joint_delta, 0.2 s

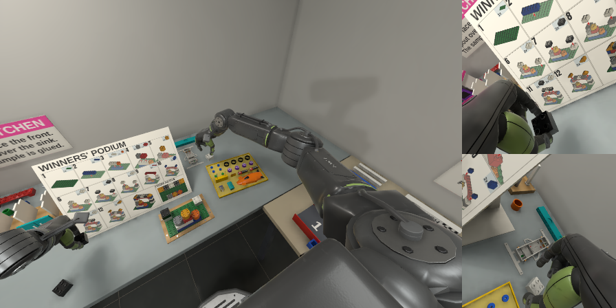R joints 66 34 -68 57 77 -50 -14, 656 -229 892, -1 -1 -100, 86 52 -1, 27, tips 15 17 124, 15 76 125, 6 43 74, -10 41 66, -22 39 59. L joints 63 60 -83 115 35 -68 75, 485 262 900, 0 0 -100, -99 -16 0, 14, tips 15 -26 124, 15 -66 125, 7 -45 63, -10 -43 56, -22 -42 51. Torso joints 468. Base. Camera 96 -40 1440, 62 -36 -70, -50 -87 0

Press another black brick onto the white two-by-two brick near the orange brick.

R495499500500497505498499t500500500i500500500m500500500r500500500l500500500 L513420486505483436542486t504463484i507536482m500501501r500500501l500500500 T499 B500500500
